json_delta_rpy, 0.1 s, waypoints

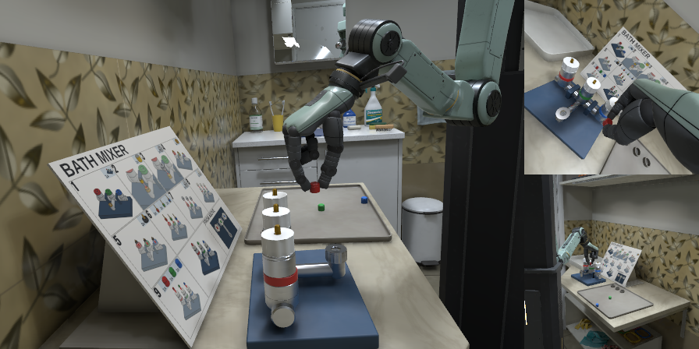R 561 -194 170, 0 0 -100, 74 -67 0, 4, tips 19 41 148, 21 73 150, 8 54 76, -13 52 67. Base. Camera 1104 140 337, -75 -62 -23, -63 78 -7

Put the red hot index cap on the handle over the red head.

{"arm": {"position": {"x": 95.1, "y": 25.4, "z": 30.0}, "rotation": {"roll": -0.1, "pitch": -0.3, "yaw": -1.4}, "grip": 0.00, "thumb": {"thumb_x": 0.6, "thumb_y": 8.3, "thumb_z": -2.2}, "index": {"index_x": 1.0, "index_y": -7.4, "index_z": -2.7}, "middle": {"middle_x": 0.0, "middle_y": -0.4, "middle_z": 0.2}, "ring": {"ring_x": 0.0, "ring_y": 0.0, "ring_z": -0.1}}}
